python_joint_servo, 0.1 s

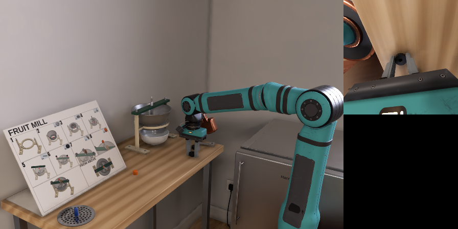R joints 38 -9 116 0 73 75, 445 -299 14, 0 0 -100, 92 -38 0, 28. Camera 319 1207 689, 14 -94 -31, -99 -15 1
arm.servo_j([0.661, -0.163, 2.027, 0.000, 1.280, 1.304])
arm.gripper.move(0.028)

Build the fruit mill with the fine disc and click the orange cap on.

arm.servo_j([0.656, -0.170, 1.980, -0.003, 1.331, 1.293])
arm.gripper.move(0.000)
